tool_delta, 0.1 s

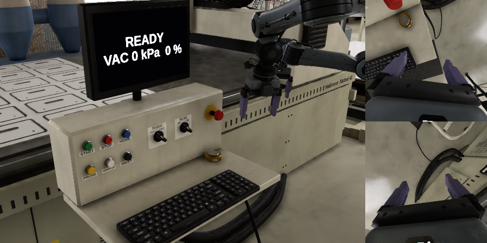R 404 484 1527, -8 99 -8, -100 -8 2, 94. L 240 408 1096, -4 99 14, 98 1 20, 94. Base. Camera 619, 0 37 93, 100 1 0

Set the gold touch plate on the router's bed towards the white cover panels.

R500500500 L499496504501502498500
